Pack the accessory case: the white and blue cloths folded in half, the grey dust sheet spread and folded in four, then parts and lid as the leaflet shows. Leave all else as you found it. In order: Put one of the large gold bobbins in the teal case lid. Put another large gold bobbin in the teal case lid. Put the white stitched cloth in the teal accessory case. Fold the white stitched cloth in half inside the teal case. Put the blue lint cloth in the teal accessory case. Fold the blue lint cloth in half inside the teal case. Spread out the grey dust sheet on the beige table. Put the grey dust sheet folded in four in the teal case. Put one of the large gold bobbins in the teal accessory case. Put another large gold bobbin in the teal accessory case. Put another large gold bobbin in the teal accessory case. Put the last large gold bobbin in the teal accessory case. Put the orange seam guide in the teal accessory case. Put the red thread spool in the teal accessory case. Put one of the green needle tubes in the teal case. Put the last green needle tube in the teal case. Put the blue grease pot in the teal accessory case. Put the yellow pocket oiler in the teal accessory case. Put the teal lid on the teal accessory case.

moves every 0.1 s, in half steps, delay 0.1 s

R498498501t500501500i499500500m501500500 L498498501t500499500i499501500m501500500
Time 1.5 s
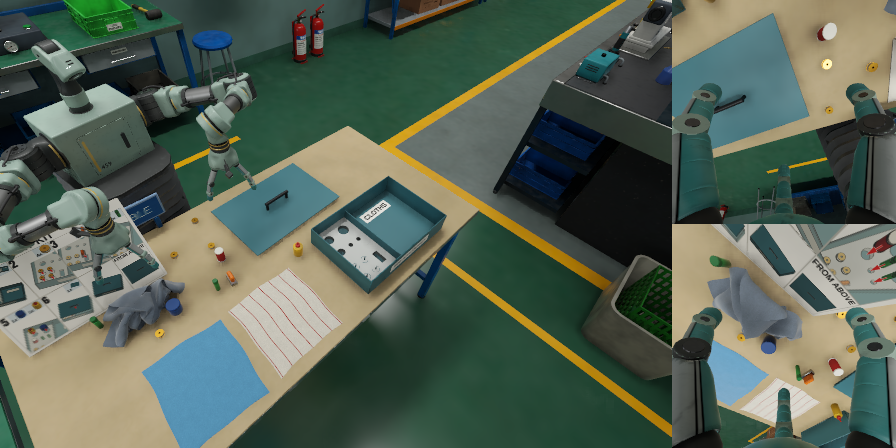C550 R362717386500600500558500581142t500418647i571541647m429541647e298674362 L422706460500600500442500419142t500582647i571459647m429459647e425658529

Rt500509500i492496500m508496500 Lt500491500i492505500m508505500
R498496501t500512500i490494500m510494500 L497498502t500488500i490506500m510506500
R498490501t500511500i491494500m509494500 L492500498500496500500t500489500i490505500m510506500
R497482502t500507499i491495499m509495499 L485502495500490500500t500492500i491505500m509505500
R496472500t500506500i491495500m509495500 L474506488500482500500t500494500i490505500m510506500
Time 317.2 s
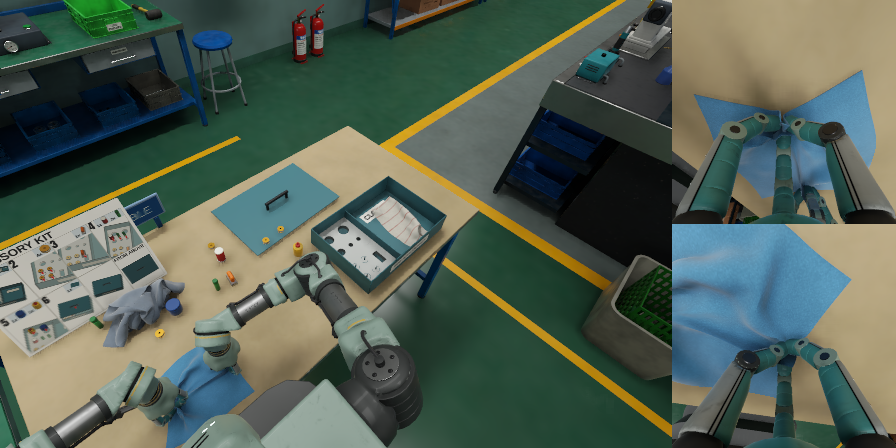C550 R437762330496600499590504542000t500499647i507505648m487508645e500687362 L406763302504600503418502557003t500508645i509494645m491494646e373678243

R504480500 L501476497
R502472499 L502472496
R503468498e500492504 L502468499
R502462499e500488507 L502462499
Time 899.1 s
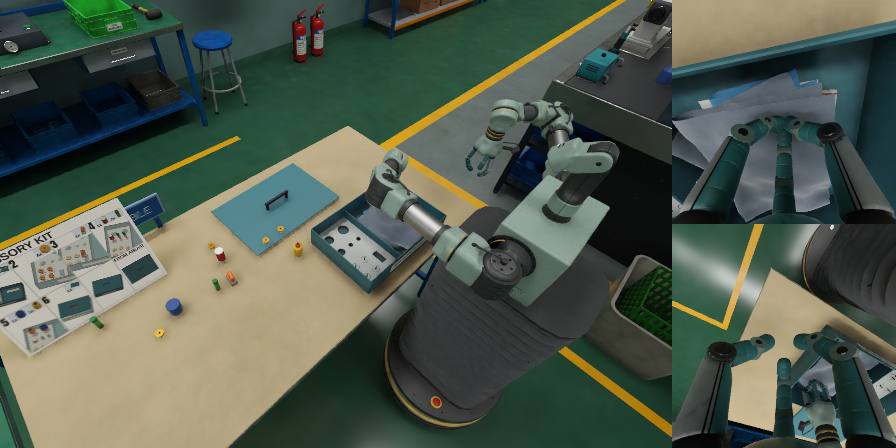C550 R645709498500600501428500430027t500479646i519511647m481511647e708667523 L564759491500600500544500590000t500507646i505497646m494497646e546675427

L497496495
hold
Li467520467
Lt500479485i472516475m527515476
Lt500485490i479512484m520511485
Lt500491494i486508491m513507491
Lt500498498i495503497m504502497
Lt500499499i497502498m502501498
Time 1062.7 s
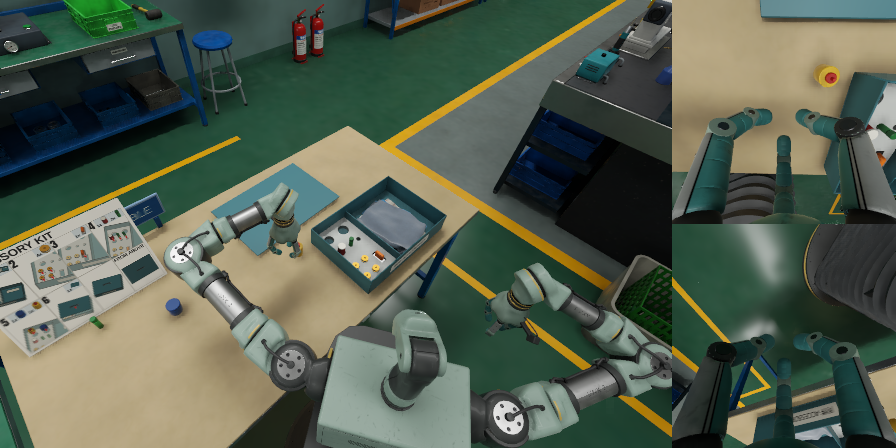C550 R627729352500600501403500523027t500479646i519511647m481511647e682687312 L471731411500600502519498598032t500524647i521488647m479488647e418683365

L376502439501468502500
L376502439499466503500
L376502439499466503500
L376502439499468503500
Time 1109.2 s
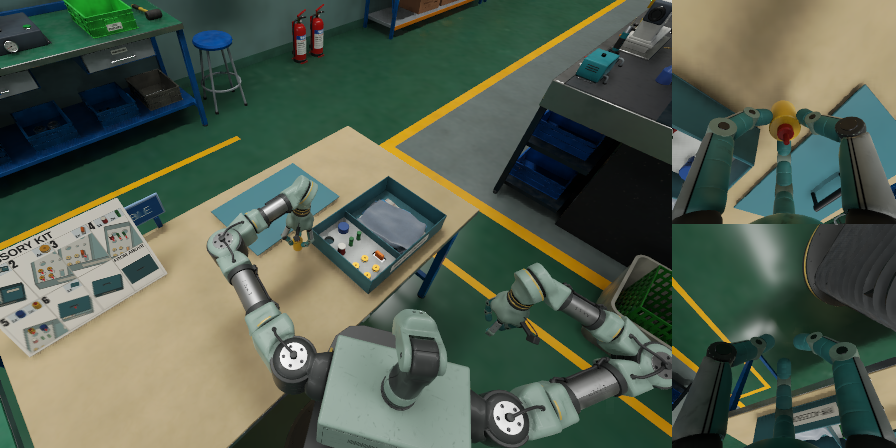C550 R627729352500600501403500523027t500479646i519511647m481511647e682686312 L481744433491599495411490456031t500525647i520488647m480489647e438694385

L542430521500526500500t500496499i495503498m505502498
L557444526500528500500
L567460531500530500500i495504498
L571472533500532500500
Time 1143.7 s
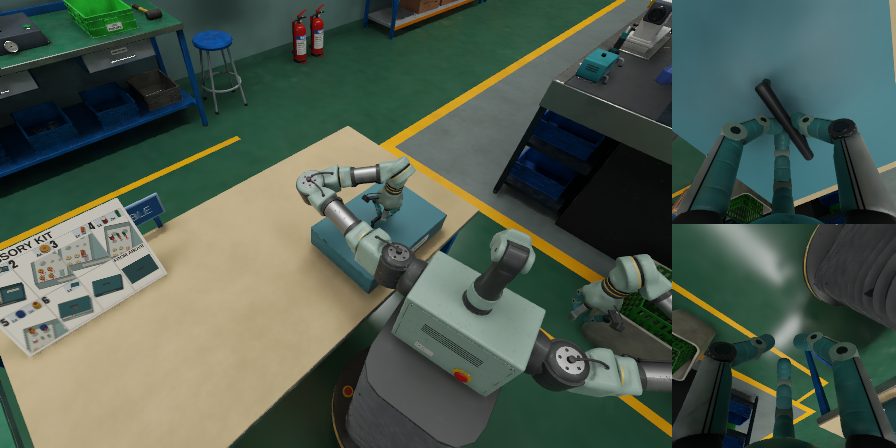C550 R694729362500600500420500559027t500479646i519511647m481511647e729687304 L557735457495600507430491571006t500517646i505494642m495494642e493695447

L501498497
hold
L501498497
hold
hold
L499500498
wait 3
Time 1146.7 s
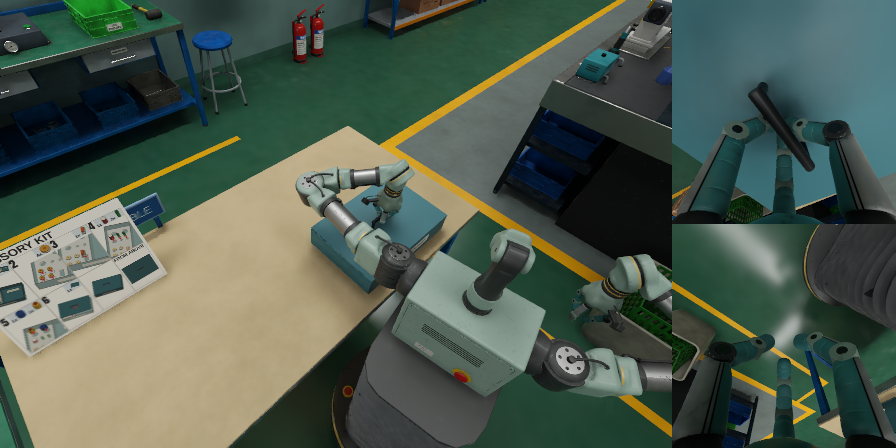C550 R694729362500600500420500559027t500479646i519511647m481511647e729687304 L557738457495600507430491571000t500509643i506498642m495497642e492696447

Lt500493497i492504495m508505495
L501496497t500489495i487507492m512507492
Lt500491495i489506493m511506493
L499498498t500493497i491505495m508505495
Lt500496498i494503497m506503497
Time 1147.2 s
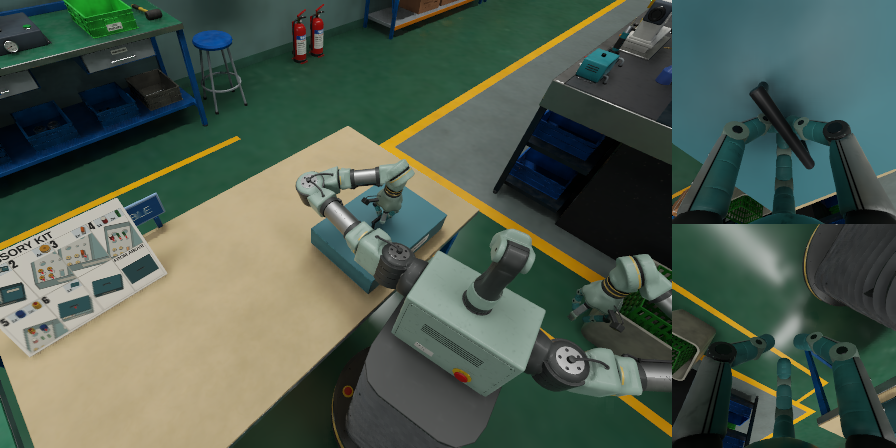C550 R694729362500600500420500559027t500479646i519511647m481511647e729687304 L557738457495600507430491571000t500510644i506497643m495497643e492696447

L499498498t500497499i496502499m504502499
L499500498t500499500i498501500m502501500
Lt500500501i499500500m500501500
L499502498i500499500m500500501
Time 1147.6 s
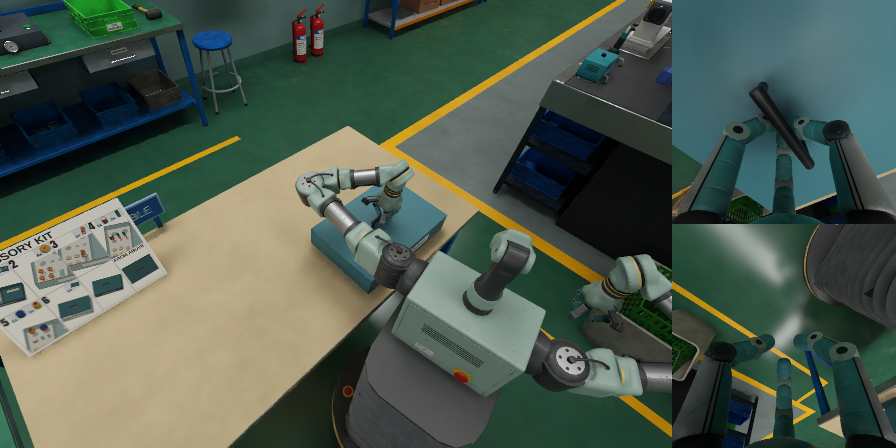C550 R694729362500600500420500559027t500479646i519511647m481511647e729687304 L557739457495600508430491571001t500510645i507497644m494496644e492696447

L499502498i501499501m499499501
L499504498t500501500i502498501m497498501
L499508498499500498500t500504501i505497502m495497501
L499508498498500497500
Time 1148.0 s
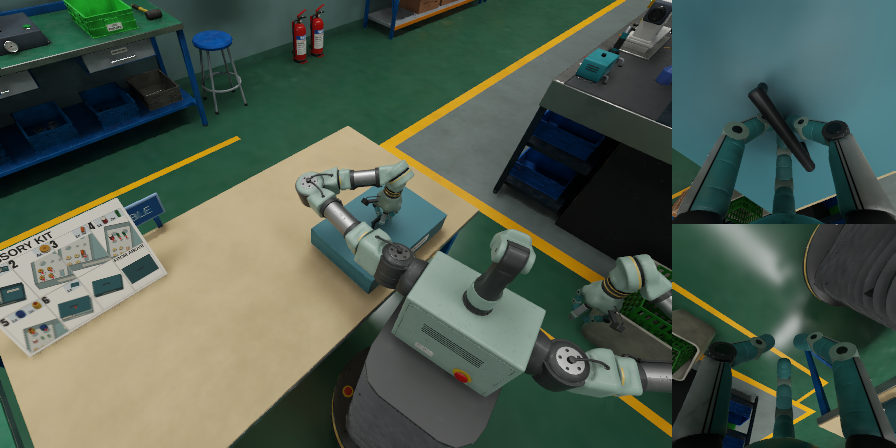C550 R694729362500600500420500559027t500479646i519511647m481511647e729687304 L557739457494600508430491571004t500511645i509495645m492495645e492696446

L499506498495500496500m497498501
L499504498495500496500
L499506498495500496500
L497508499494500494500
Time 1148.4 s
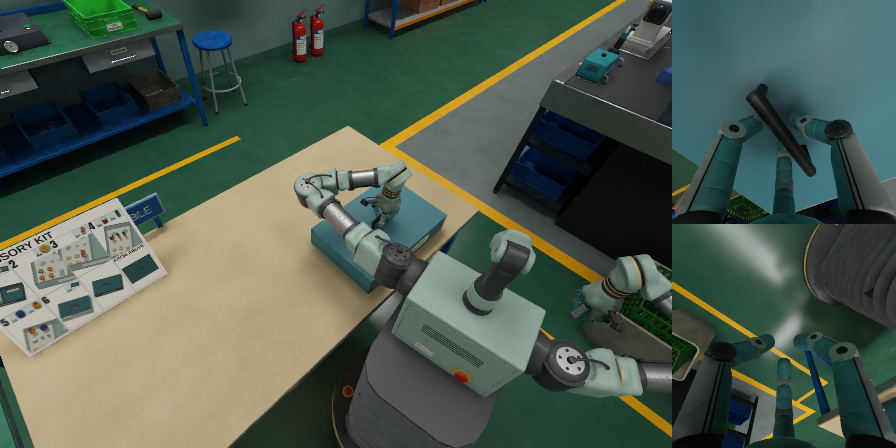C550 R694729362500600500420500559027t500479646i519511647m481511647e729687304 L557741457497600505430494571011t500514646i512494646m488493646e491696446

L497510499492500495500i501499501
L497510499492500495500
L497512499i501498502
Lt500500501m499498502
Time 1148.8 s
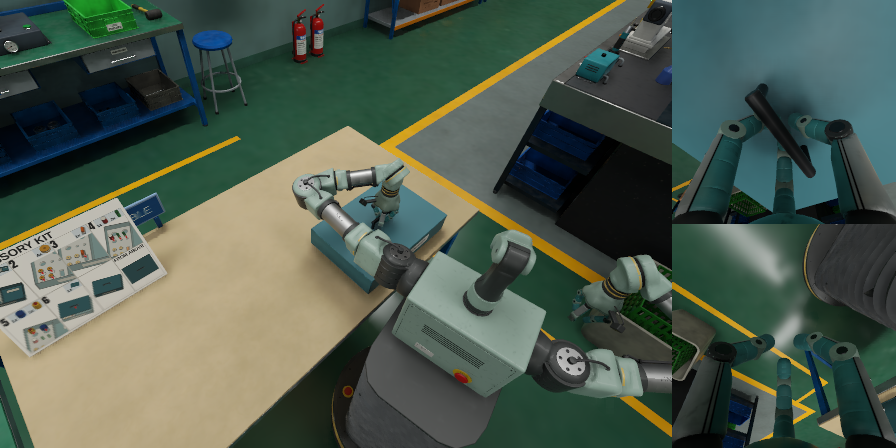C550 R694729362500600501420500559027t500479646i519511647m481511647e729687304 L557741457499600502430499571011t500514646i512494646m488494646e489696444

L499512498497500499500
Li502497502
hold
Lt500501501m498497502
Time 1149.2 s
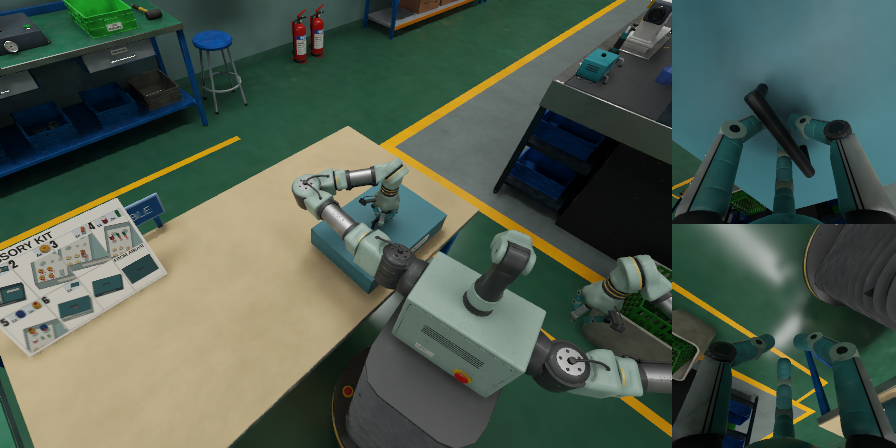C550 R694729362500600501420500559027t500479646i519511647m481511647e729687304 L557741457500600501429500571010t500514646i512494646m488494646e489696444

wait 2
Li503497502
Lt500502501i503496502
L499516498m497497502
L499518498
hold
L499520498
L499522498
Li504495503m496496502
Lt500503502
hold
L501518497
L501514497
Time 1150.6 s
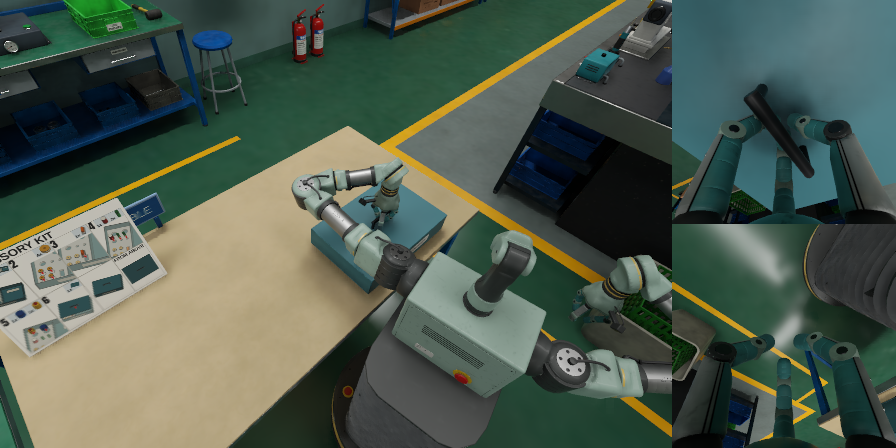C550 R694729362500600501420500559027t500479646i519511647m481511647e729687304 L556741457500600501429499571011t500513646i512493646m488493646e489696444

L501508497t500504502
L500504496
L500498496i505495503m496496503
L498492497
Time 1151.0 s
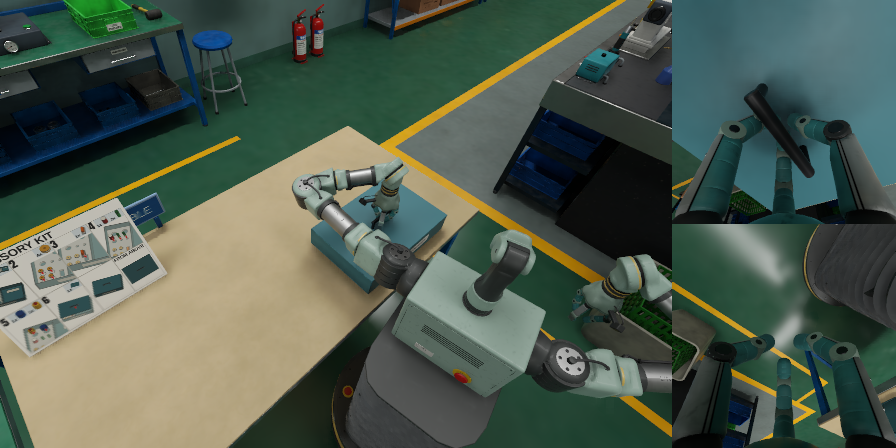C550 R694729362500600500420500559027t500479646i519511647m481511647e729687304 L557741457500600500429500571012t500514647i512493647m488492647e489696444

L499488498m496498502
L499484498t500500499
L499484498t500498499i499501499m501502499
L501486497i497503498m503502498
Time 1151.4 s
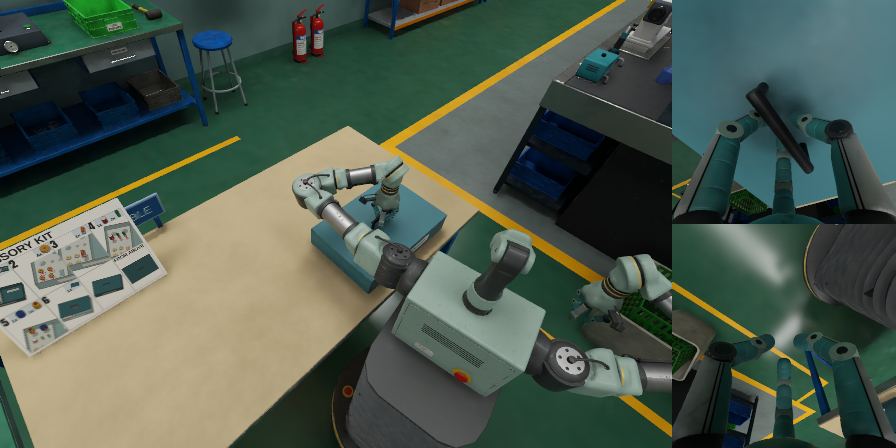C550 R694729362500600500420500559027t500479646i519511647m481511647e729687304 L557739457500600500430500571020t500516647i516489649m484490649e489696444

Li497504498m503502498
hold
L499498498
L499498498t500499500m501501500
Li499500500
hold
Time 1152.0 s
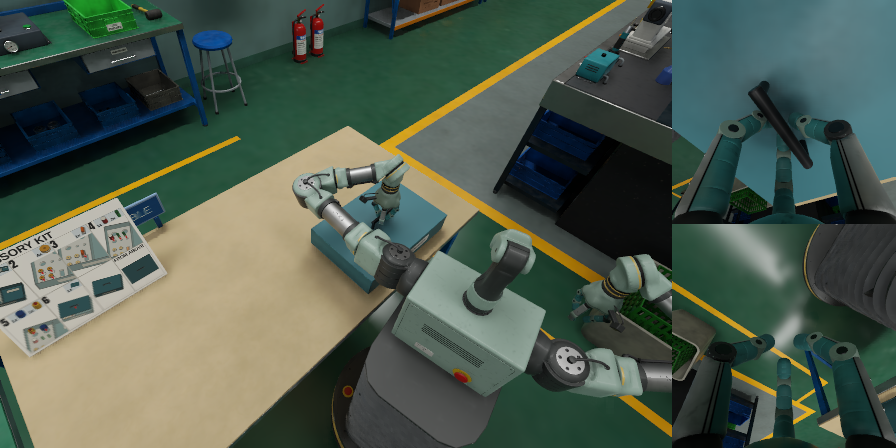C550 R694729362500600500420500559027t500479646i519511647m481511647e729687304 L557738457500600500430500571013t500514647i513493647m487493647e490696445

L499496498
L499494498
L499492498
L501492497
L499492498
L499492498
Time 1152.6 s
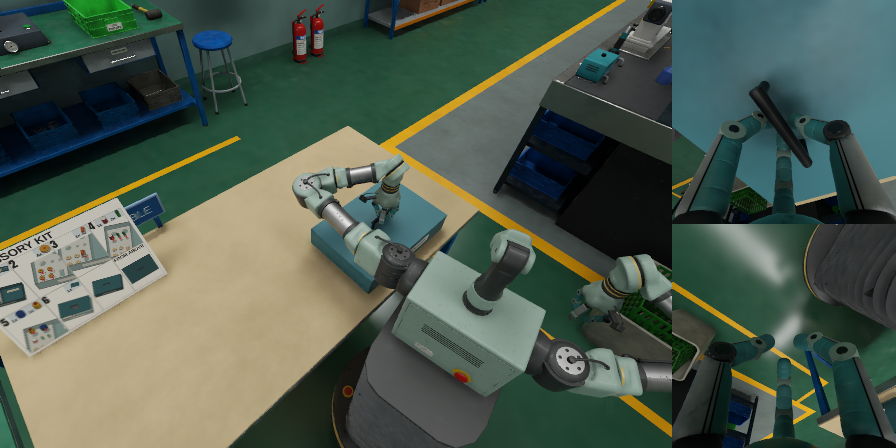C550 R694729362500600500420500559027t500479646i519511647m481511647e729687304 L556737457500600500430500571013t500514647i512492647m488492647e490696445

L499492498i500501499
L499490498m500501499
hold
hold
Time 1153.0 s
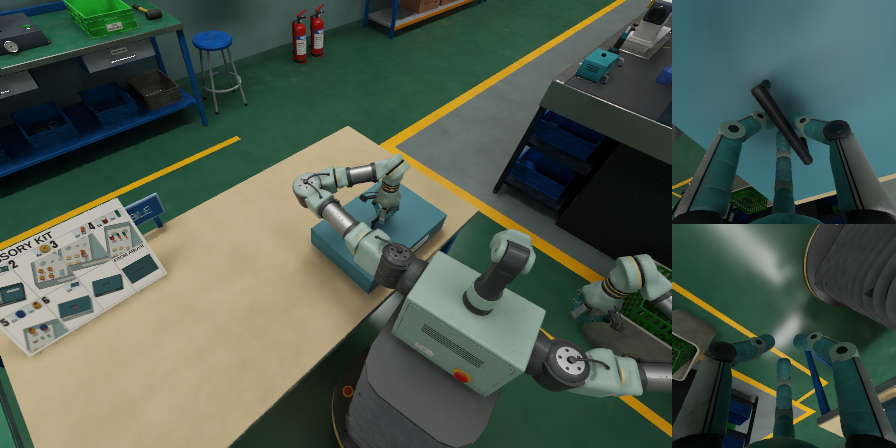C550 R694729362500600500420500559027t500479646i519511647m481511647e729687304 L557736457500600500430500571013t500514647i513492647m487492647e490696445

hold
L499494498t500499499
Li499502500
L499492498m501502499
Lt500498498
L501492497i499502499
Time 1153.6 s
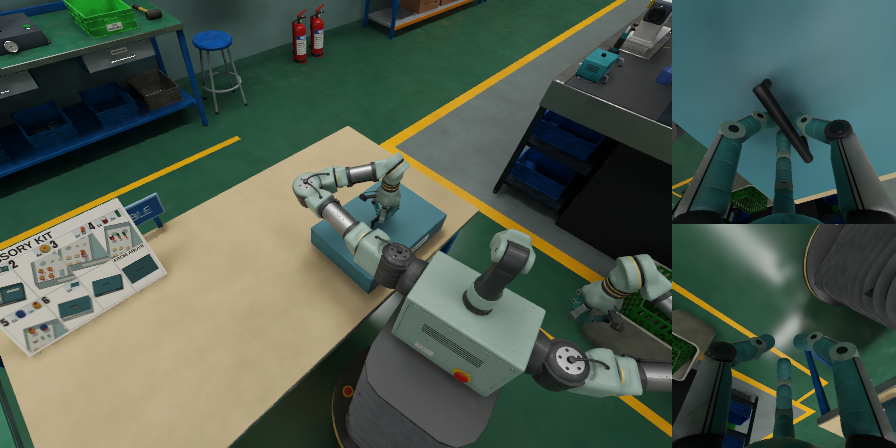C550 R694729362500600500420500559027t500479646i519511647m481511647e729687304 L556736457500600500430500571014t500516647i513492647m487492647e490695445

L501492497
Lt500497499
Lt500496499i499503499m501503500
hold
Lt500495498m502503499
hold
Li498503498
Lt500494497m502503498
L499496498
L499500498t500493497
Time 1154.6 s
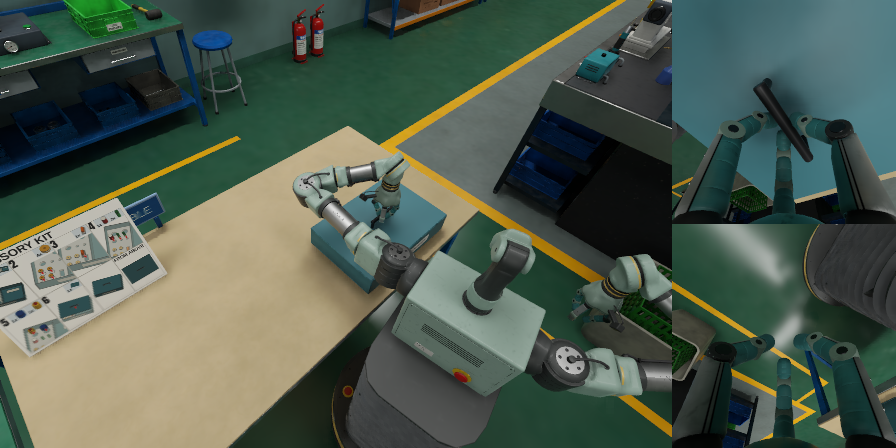C550 R694729362500600500420500559027t500479646i519511647m481511647e729687304 L556736457500600500430500571014t500516647i513492647m488492647e490695445

L501504497
L500506496i498504498m502504498
L500510496m501504499
L500512496t500494498
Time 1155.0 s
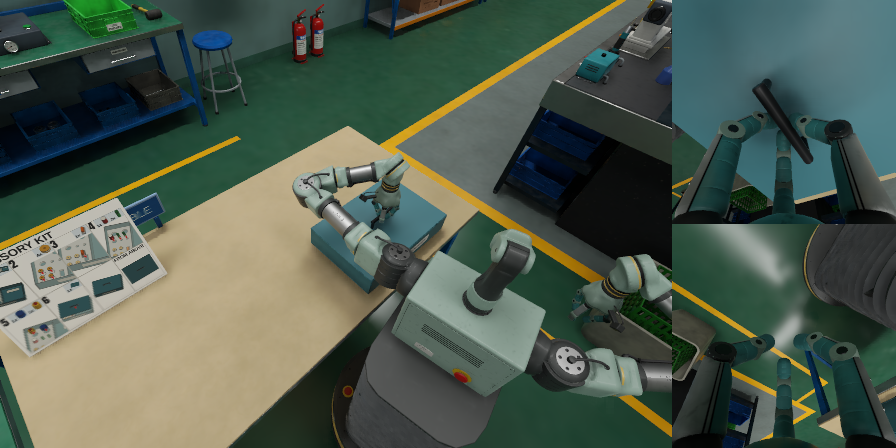C550 R694729362500600500420500559027t500479646i519511647m481511647e729687304 L556737457500600500430500571011t500514646i512493646m488493646e490696445

L501512497i499502500
L501510497
L501506497t500498499i501498501m499498501
Lt500500499m499497501
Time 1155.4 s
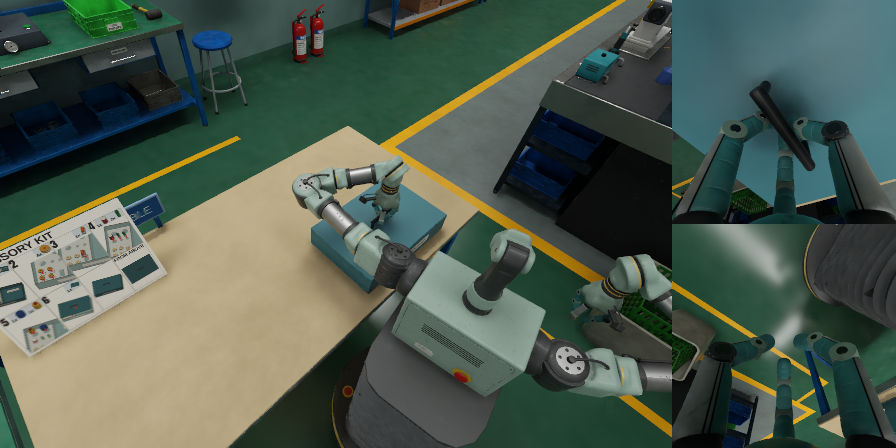C550 R694729362500600500420500559027t500479646i519511647m481511647e729687304 L557739457500600500430500571006t500510645i511495645m489496645e489696445

L501500497t500501500
Lt500502501i501499501
Lt500503502
Lt500503501
Lt500503501
Lt500497501i496502500m503502501
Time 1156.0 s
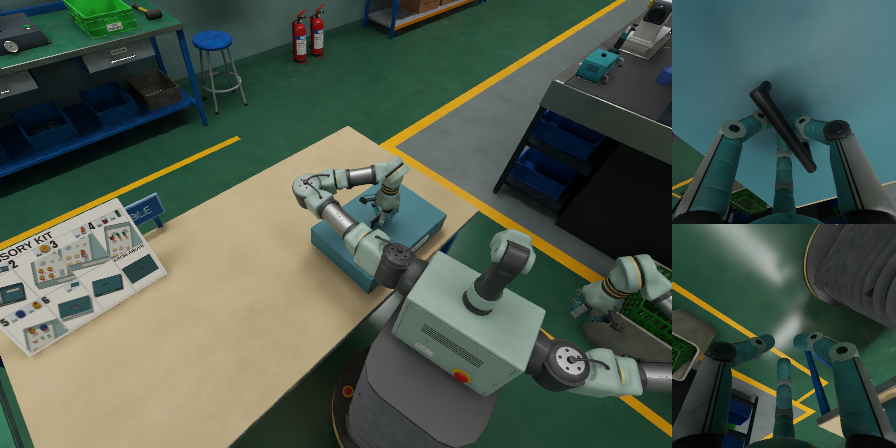C550 R694729362500600500420500559027t500479646i519511647m481511647e729687304 L557739457500600500430500571011t500513646i512493647m488493646e489696444

Li495502500m504502500
Lt500495500i495503500m505503500
Lt500494500i495503500m505503500
Lt500494500i495503500m505503500
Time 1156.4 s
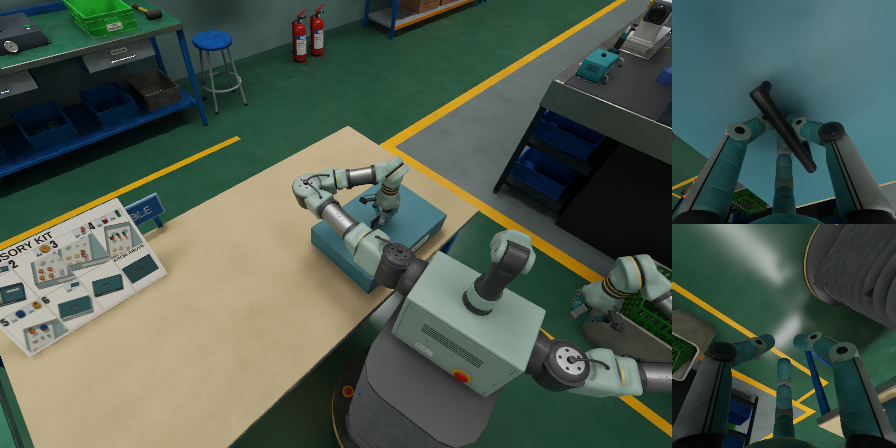C550 R694729362500600500420500559027t500479646i519511647m481511647e729687304 L557739457500600500430500571002t500509647i508496647m492496647e489696444

Lt500496498i495503497m504502497
Lt500488492i485509489m515508489
Lt500493495i491505493m509505494
Lt500496498i495503498m505502498
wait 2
Li495503497m505503497
hold
L499494498
hold
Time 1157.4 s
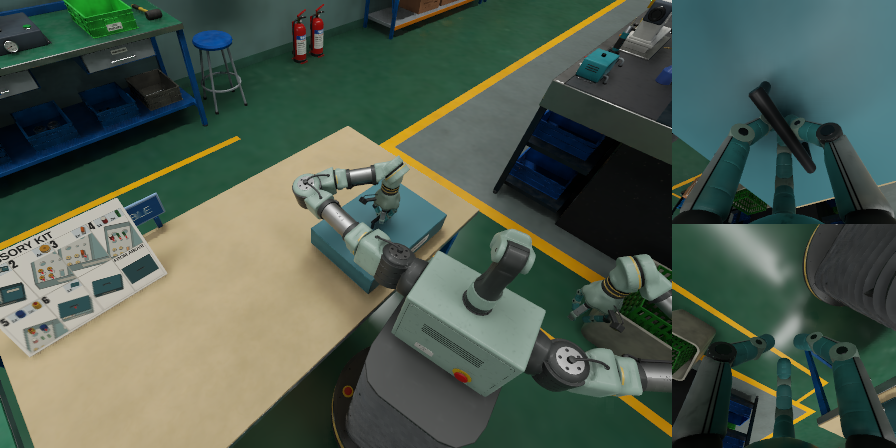C550 R694729362500600500420500559027t500479646i519511647m481511647e729687304 L557739457500600500430500571000t500508647i506497647m493497647e489696444

L499492498
L501492497
L501490497
Lt500485492i483510488m517510489
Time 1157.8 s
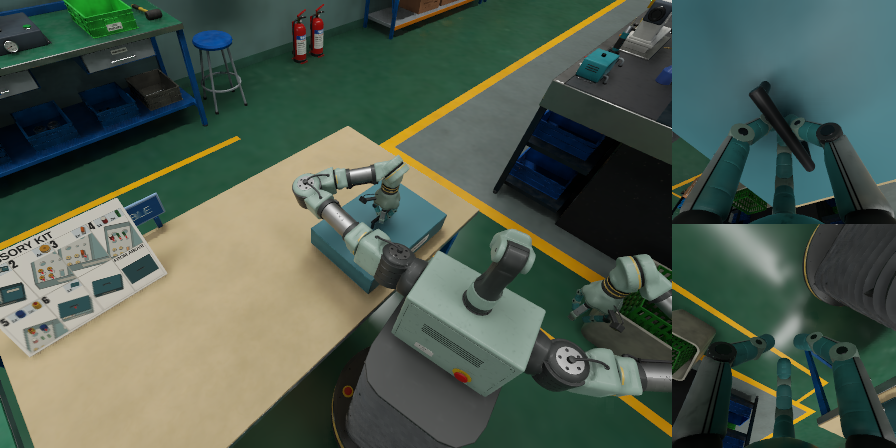C550 R694729362500600500420500559027t500479646i519511647m481511647e729687304 L557739457500600500430500571000t500508647i506497647m493497647e489696444

L501490497t500475484i471516475m529516476
Lt500470478i466519466m534519467
L501488497i467519467m533519468
L499488498t500472479i467519468
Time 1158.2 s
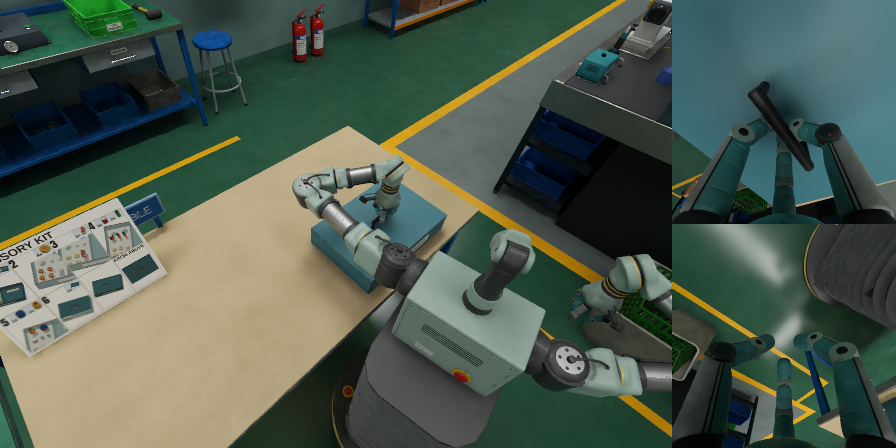C550 R694729363500600500420500559027t500479646i519511647m481511647e729687304 L557738457500600500430500571000t500506646i505497646m495497646e490696445

hold
hold
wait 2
L500492496
hold
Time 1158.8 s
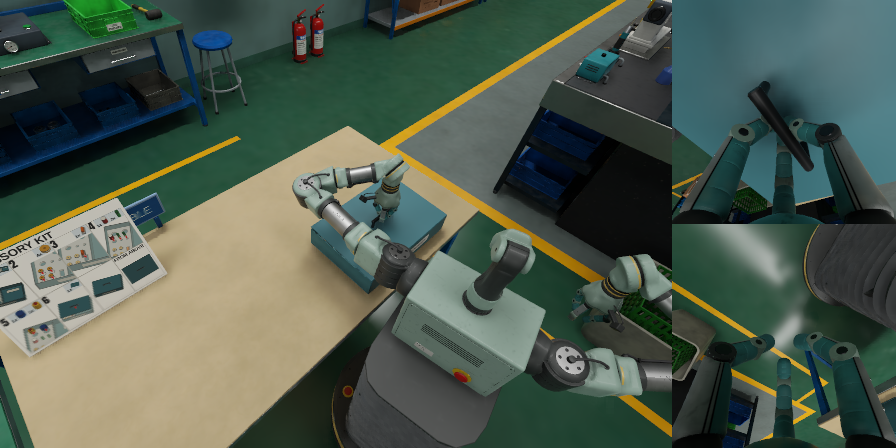C550 R694729362500600500420500559027t500479646i519511647m481511647e729687304 L557738457500600500430500571000t500506646i505497646m495497646e490696445

L499490498499500498500
L499490498
L500486500
L499486498499500498500
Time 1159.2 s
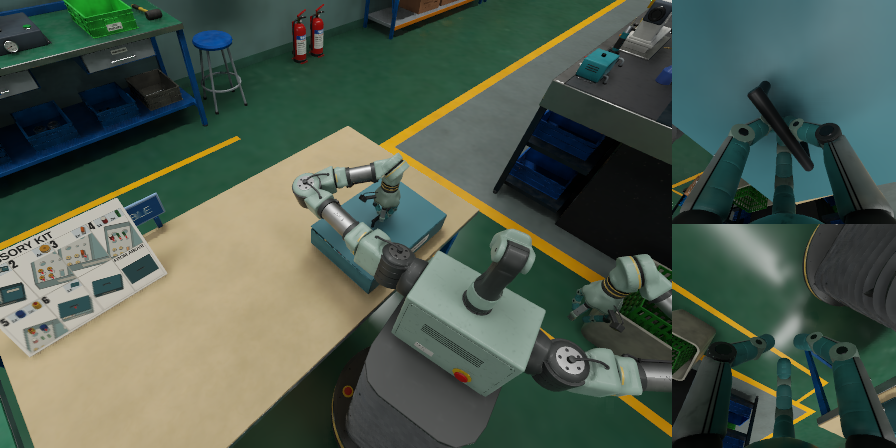C550 R694729362500600500420500559027t500479646i519511647m481511647e729687304 L556737457501600499430501571000t500506646i505497646m495497646e489696445

L499486498
L499488498
L499490498
L499490498499500498500
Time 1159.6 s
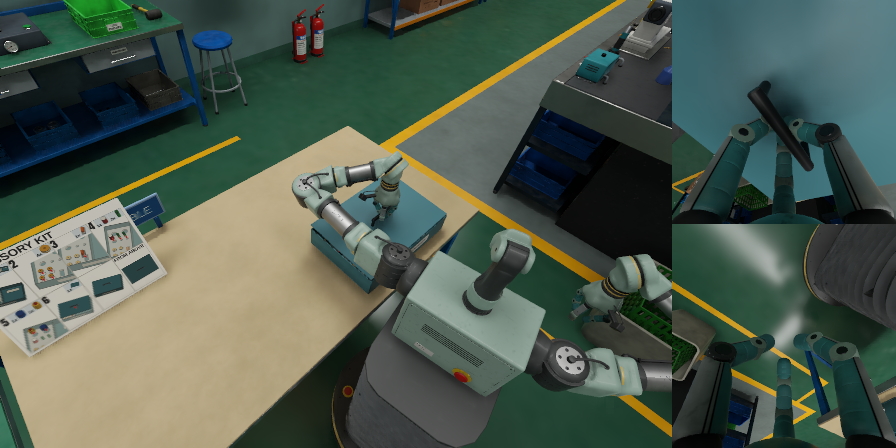C550 R694729362500600500420500559027t500479646i519511647m481511647e729687304 L556736457501600499430502571000t500506646i505497646m495497646e489695444

hold
hold
hold
hold
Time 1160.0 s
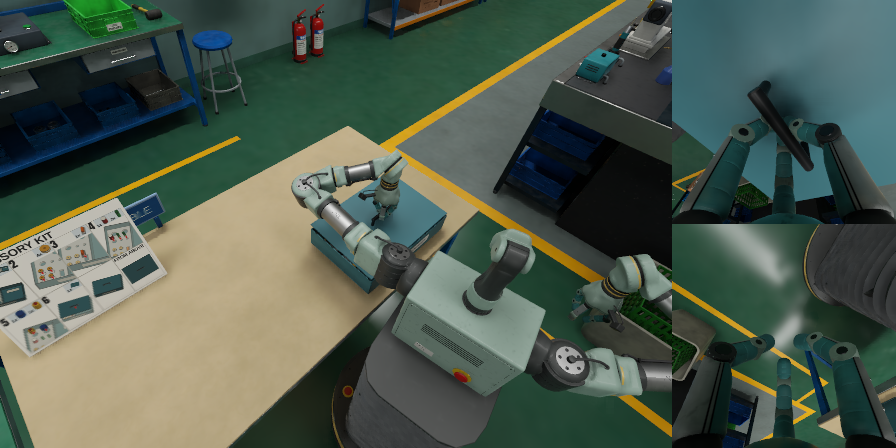C550 R694729362500600500420500559027t500479646i519511647m481511647e729687304 L556735457502600498430503571000t500506646i505497646m495497646e489695444

hold
L501496497
L501498497
L501500497
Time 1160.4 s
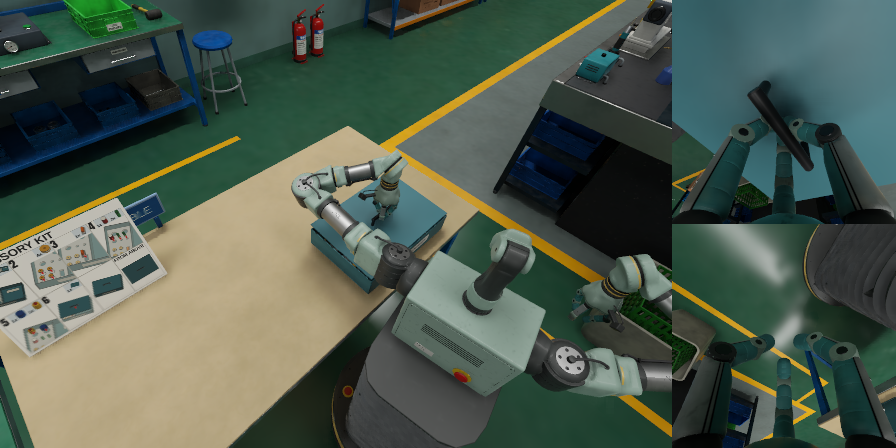C550 R694729362500600500420500559027t500479646i519511647m481511647e729687304 L556735457502600498430503571000t500506646i505497646m495497646e489695444

L501500497
L500500496
L500500496
hold
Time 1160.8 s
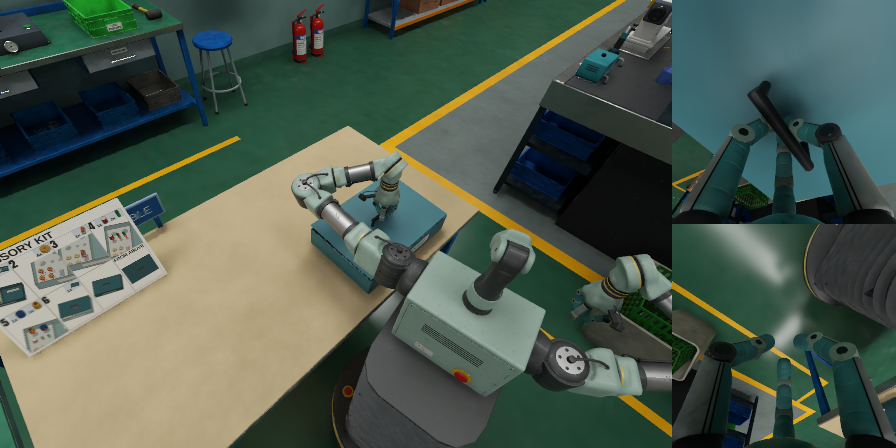C550 R694729363500600500420500559027t500479646i519511647m481511647e729687304 L556736457502600498430503571000t500506646i505497646m495497646e489696444

L501498497
L501498497
L501500497
L501500497
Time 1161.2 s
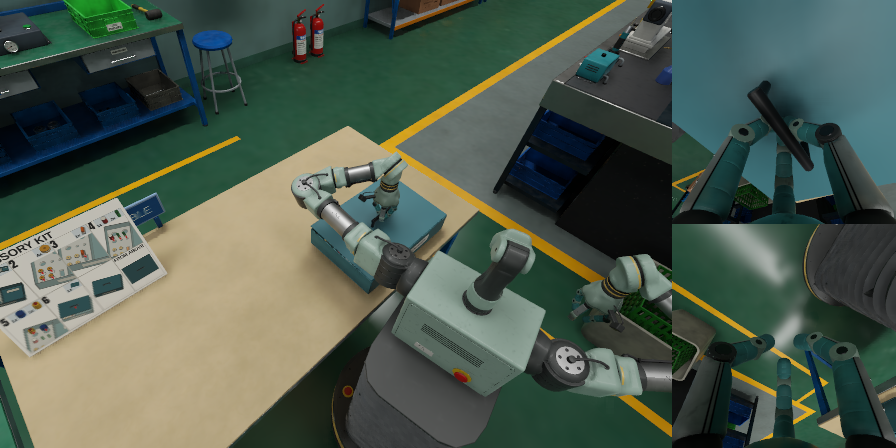C550 R694729362500600500420500559027t500479646i519511647m481511647e729687304 L556737457502600498430503571000t500506646i505497646m495497646e489696444

L501500497
L501500497
L501500497
L501500497
